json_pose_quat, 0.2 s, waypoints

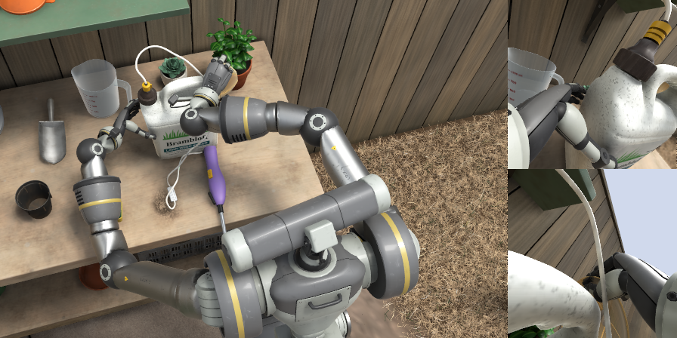R 754 35 292, 73 -46 -51, 34 -41 85, 0, tips 14 37 103, 21 45 106, 5 45 106, -9 37 47, -18 35 42. L 719 242 157, 1 -94 -34, -100 0 -1, 81, tips 12 21 97, 17 -103 95, 3 -102 99, -12 -98 97, -23 -92 83. Camera -242 321 1556, 46 -19 -87, -29 -96 6
{"right": {"position": [0.754, 0.035, 0.292], "rotation": [0.413, 0.794, 0.354, 0.273], "gripper": 0.000, "thumb": [0.014, 0.037, 0.103], "index": [0.021, 0.045, 0.106], "middle": [0.005, 0.045, 0.106], "ring": [-0.009, 0.037, 0.047], "little": [-0.018, 0.035, 0.042]}, "left": {"position": [0.719, 0.242, 0.157], "rotation": [0.402, 0.579, -0.580, 0.408], "gripper": 0.081, "thumb": [0.012, 0.021, 0.097], "index": [0.017, -0.103, 0.095], "middle": [0.003, -0.102, 0.099], "ring": [-0.012, -0.098, 0.097], "little": [-0.023, -0.092, 0.083]}}

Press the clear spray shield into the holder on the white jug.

{"right": {"position": [0.759, 0.035, 0.276], "rotation": [0.413, 0.794, 0.355, 0.272], "thumb": [0.022, 0.077, 0.070], "index": [0.012, 0.018, 0.090], "middle": [0.003, 0.021, 0.088], "ring": [-0.009, 0.036, 0.047], "little": [-0.018, 0.035, 0.043]}, "left": {"position": [0.722, 0.235, 0.155], "rotation": [0.405, 0.579, -0.580, 0.406], "thumb": [0.017, 0.017, 0.099], "index": [0.017, -0.097, 0.098], "middle": [0.003, -0.094, 0.102], "ring": [-0.012, -0.096, 0.098], "little": [-0.024, -0.094, 0.081]}}
